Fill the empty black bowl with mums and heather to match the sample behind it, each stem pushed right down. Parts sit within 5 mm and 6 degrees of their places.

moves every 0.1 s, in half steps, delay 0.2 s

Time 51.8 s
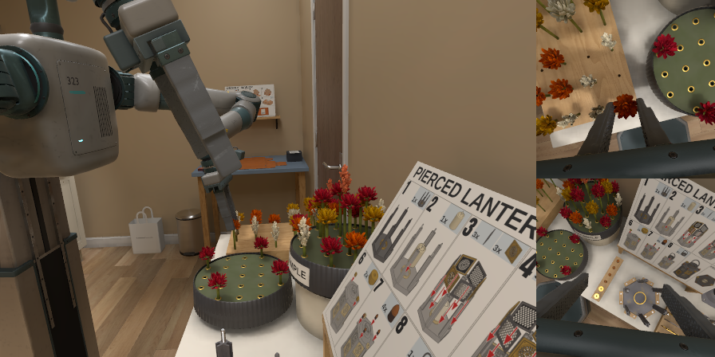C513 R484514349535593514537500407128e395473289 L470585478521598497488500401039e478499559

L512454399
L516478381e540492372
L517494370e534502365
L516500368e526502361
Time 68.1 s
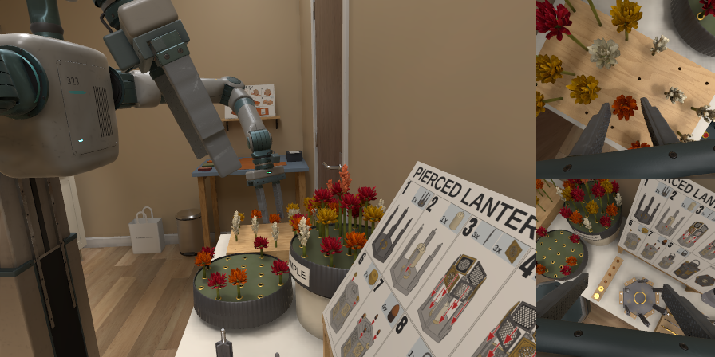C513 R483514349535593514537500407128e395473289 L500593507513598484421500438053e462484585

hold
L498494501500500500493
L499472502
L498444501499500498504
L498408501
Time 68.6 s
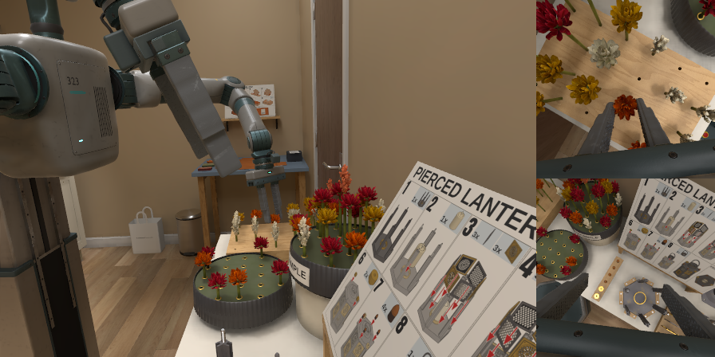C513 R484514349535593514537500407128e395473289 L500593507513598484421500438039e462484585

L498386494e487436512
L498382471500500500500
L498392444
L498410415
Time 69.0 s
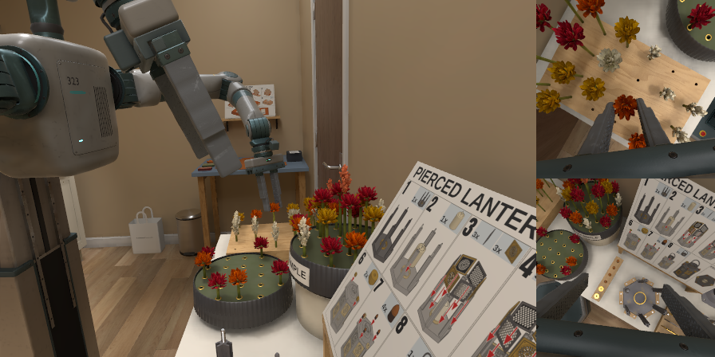C513 R484514349535593514537500407128e395473289 L500580507514598484421501438039e460477588

L500424394
L501438381e565460406
L499454375e567466393
L501478373e566482389
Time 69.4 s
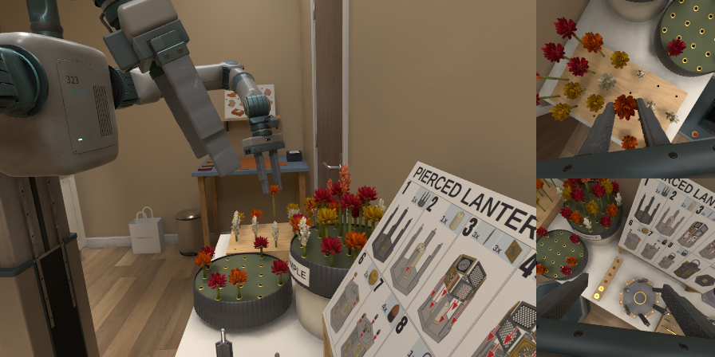C513 R483514349535593514537500407128e395473289 L501564495513598484421501438039e465468581

L500504371e566502381
L501524373e562516376
L501534373
L501536373
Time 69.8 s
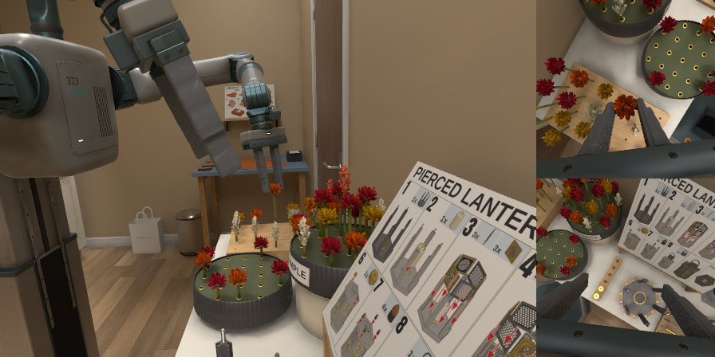C513 R483514349535593514537500407128e395473289 L501559473513598484421501438039e476464562

L499538373
L500536377e533534378
L500534384e526532380
L501526402
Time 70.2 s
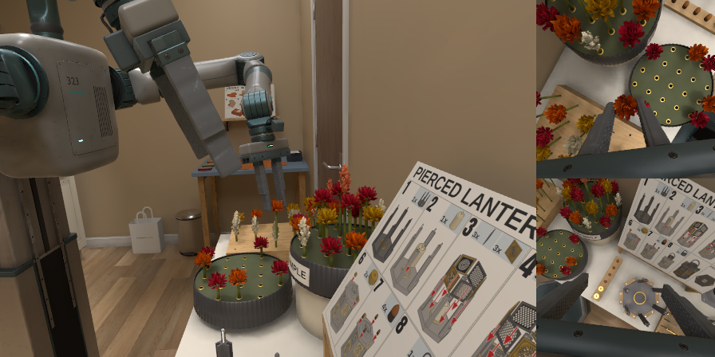C513 R484514349535593514537500407128e395473289 L502565451513598485421500438039e485468541

L499520425
L500510456
hold
hold
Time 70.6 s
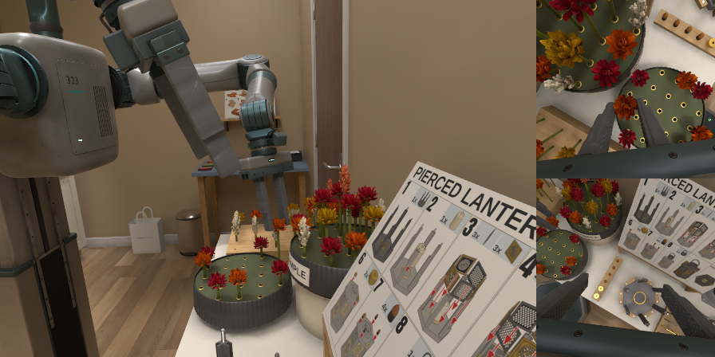C513 R483514349535593514537500407128e395473289 L502571433513598484421501438039e489473523

hold
hold
hold
L497516503
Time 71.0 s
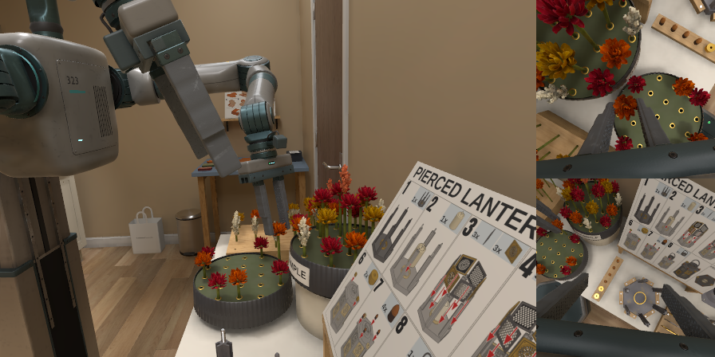C513 R483514349535593514537500407128e395473289 L502571431513598484421500438039e489474521

L497532503
L497540503
L499540502
L499548502
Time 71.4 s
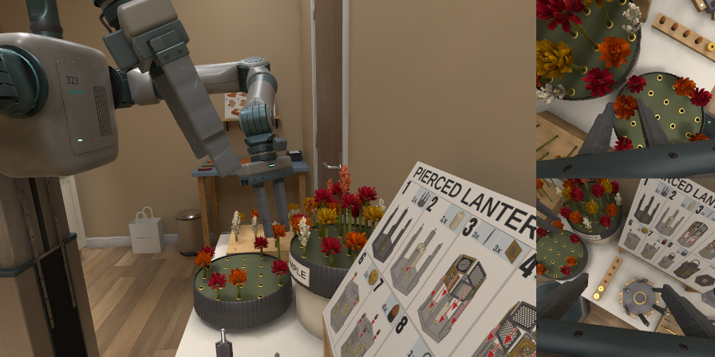C513 R483514349535593514537500407128e395473289 L502574431513598484421500438039e489476521

L499556502e501536487
L496556501
L497548503
L497530503
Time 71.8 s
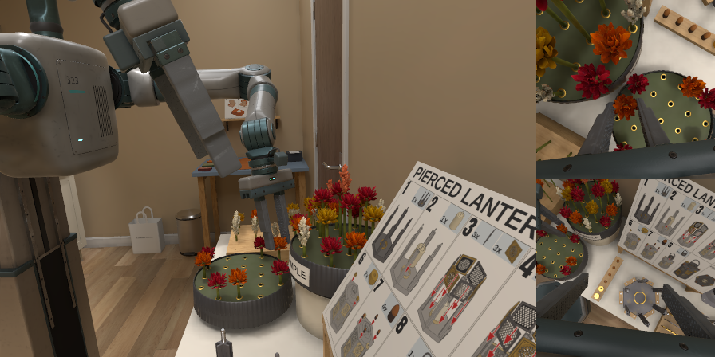C513 R483514349535593514537500407128e395473289 L502582431513598484421500438039e489481520

L497514503
hold
hold
hold
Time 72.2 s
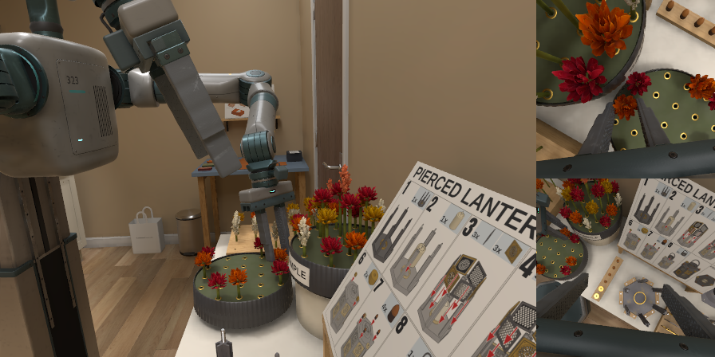C513 R483514349535593514537500407128e395473289 L502588431513598484421501438038e489485518

L499502502501502502511
hold
hold
hold
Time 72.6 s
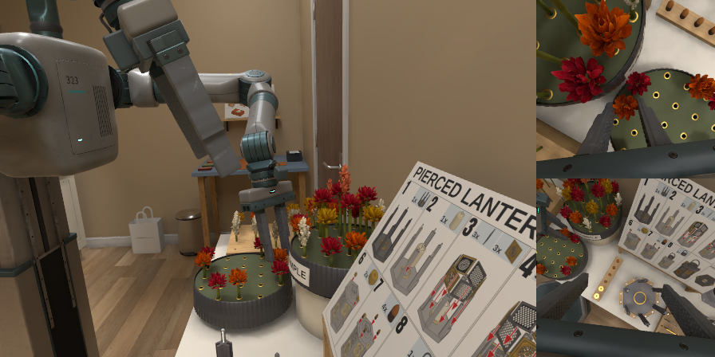C513 R483514349535593514537500407128e395473289 L502588431513598484421501438041e489485518

L497492503
L496470507499498498500
L494446516
L491430542500494500500
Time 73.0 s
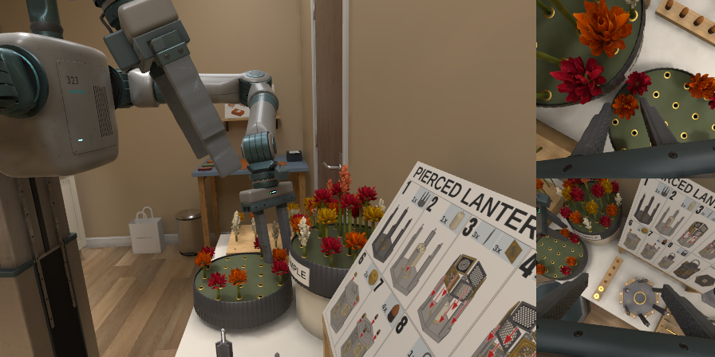C513 R483514349535593514537500407128e395473289 L502588431513598484421500439049e489485518

L485428569500492500500e493446569
L481446599498488501500e486454596
L476470619500486500504e481472606
L473488631501484502500e475484614
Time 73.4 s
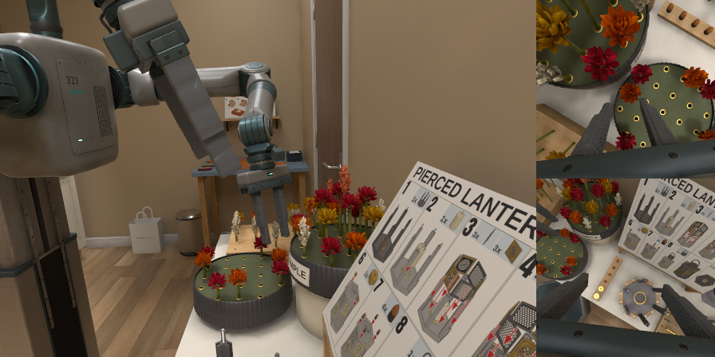C513 R483514349535593514537500407128e395473289 L501578438514598484423501436049e489479525

L474496632501484502500e469490615
L474500632501482502500e462494615
L471502631500482500500e455496619
L471502631500482500500
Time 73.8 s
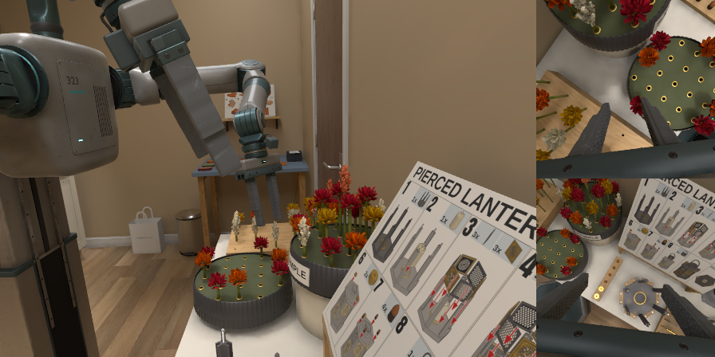C513 R484514349535593514537500407128e395473289 L497575457515598485428500430053e485474544

L472502633500484500500
L474504632501484502500
L474506632501484502500
L474506632501484502500e419500609
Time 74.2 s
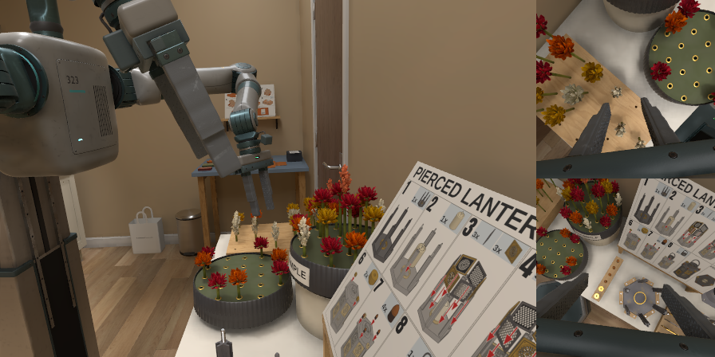C513 R483514349535593514537500407128e395473289 L493576481517598486437500422053e476474565

L473508631502484499500
L473510629502484499500
L474514620502484499500
Re504498501 L479512600500486500500e412528577
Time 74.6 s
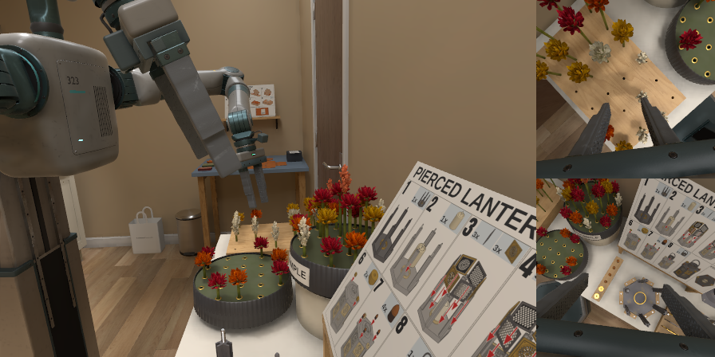C513 R483514349535593514537500407128e395473289 L489577501517598487443500418053e462475585

L483510578500490500500e429526558
L489506547e458516533
Le481510514
hold
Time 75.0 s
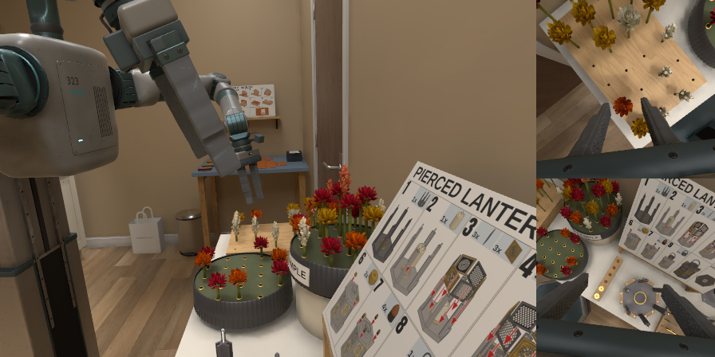C513 R483514350535593514537500407128e395473289 L485579520518598489451500413053e447478599

hold
L498498501
hold
L497510503
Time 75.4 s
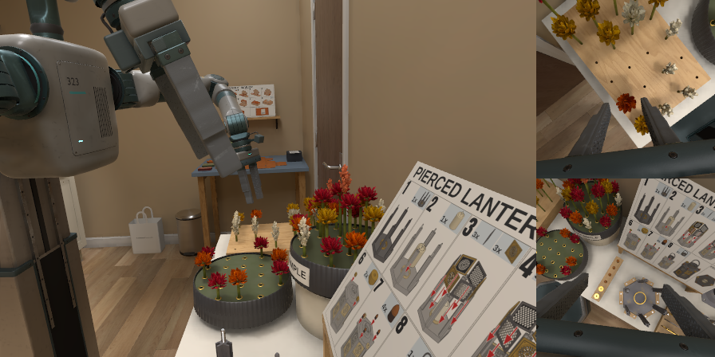C513 R484514349535593514537500407128e395473289 L485579521518598489451500413053e444480601

L497528503
L496548501
L498558501
L498556501
L498546501500500500500
